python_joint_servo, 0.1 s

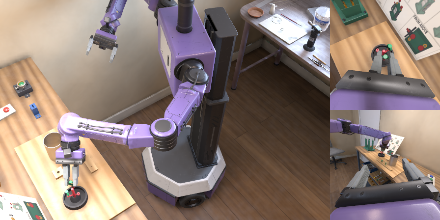R joints 109 73 68 140 40 -5 32, 412 -28 1109, 35 94 -7, 89 -30 35, 94. L joints 99 58 78 86 15 118 60, 590 485 981, 15 64 -75, 96 -27 -3, 21. Torso joints 721. Base. Camera 420 1201 2181, -15 -62 -77, -97 22 1
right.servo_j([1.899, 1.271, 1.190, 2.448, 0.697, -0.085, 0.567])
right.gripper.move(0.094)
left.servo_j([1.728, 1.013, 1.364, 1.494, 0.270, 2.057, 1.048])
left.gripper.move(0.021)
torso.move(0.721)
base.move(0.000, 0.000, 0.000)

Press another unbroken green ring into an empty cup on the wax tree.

right.servo_j([1.899, 1.272, 1.189, 2.447, 0.697, -0.086, 0.567])
left.servo_j([1.728, 1.014, 1.364, 1.497, 0.270, 2.056, 1.049])
left.gripper.move(0.015)
